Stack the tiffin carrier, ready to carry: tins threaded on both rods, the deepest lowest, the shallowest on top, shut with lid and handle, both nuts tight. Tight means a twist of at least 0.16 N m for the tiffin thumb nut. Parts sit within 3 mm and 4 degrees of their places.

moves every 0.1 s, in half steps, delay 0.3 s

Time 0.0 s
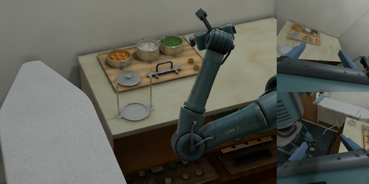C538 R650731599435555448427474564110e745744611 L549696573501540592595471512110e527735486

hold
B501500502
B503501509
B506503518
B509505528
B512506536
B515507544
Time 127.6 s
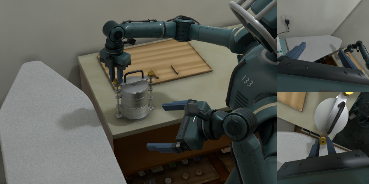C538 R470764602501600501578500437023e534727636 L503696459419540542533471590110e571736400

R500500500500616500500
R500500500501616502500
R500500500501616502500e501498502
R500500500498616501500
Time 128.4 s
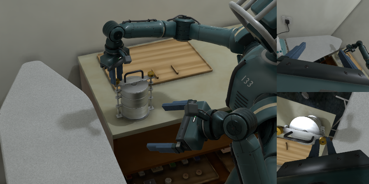C538 R470764602501600501425501434023e534727636 L503696459419540542533471590110e571736400

R500500500499612503500e501488506
R500500500499588503500
R500500500501562502515
R500500500500532500507
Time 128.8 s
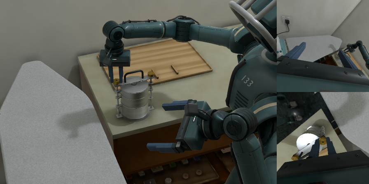C538 R470764602501600502401501514023e534727636 L503696459419540542533472590110e571736400

hold
hold
R500500500500492500500
R500500500500452500500
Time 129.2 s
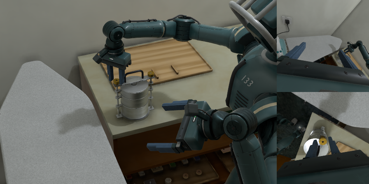C538 R470764602501600501414500551032e534727636 L503696459419540542533471590110e571736400

R500500500500410500500
R500500500500390500500
R500500500500388500500e499488503
R500500500500388500500
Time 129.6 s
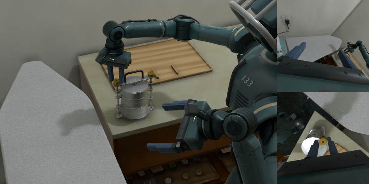C538 R470764602501600501404500528030e534727636 L503696459419540542533471590110e571736400

R500498500500388500500
R500500500500386500500
R500500500500386500500e502492503
R500500500502386499500
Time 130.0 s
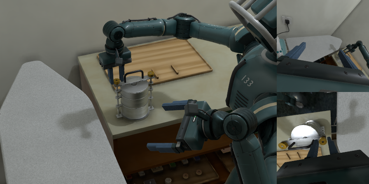C538 R470764602501600501415501447030e535725637 L503696459419540542533471590110e571736400

R500500500502386499500
R500500500500388500500
R500500500500386500500e503488505
R500500500500386500500
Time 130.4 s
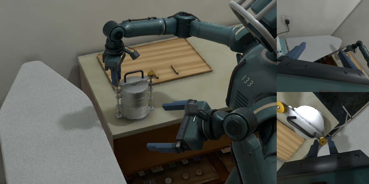C538 R470764602500600502484502401030e535724637 L503696459419540542533471590110e571736400

R500500500500386500500
R500500500502386499500
R500500500502386499500
R500500500500388500500
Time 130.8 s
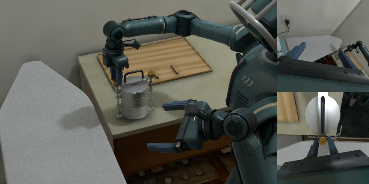C538 R470764602500600501565501424030e535722638 L503696459419540542533471590110e571736400

R500500500500388500500e502490503
R500500500500386500500
R500500500500388500500
R500500500500386500500
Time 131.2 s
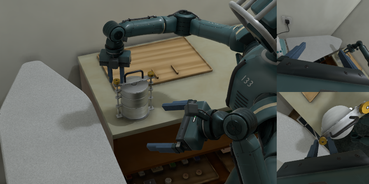C538 R470764602500600501600500498030e535722638 L503696459419540542533471590110e571736400

R500500500502384499500
R500500500502386499500e500494500
R499500498500390500500
R500500500500412500500
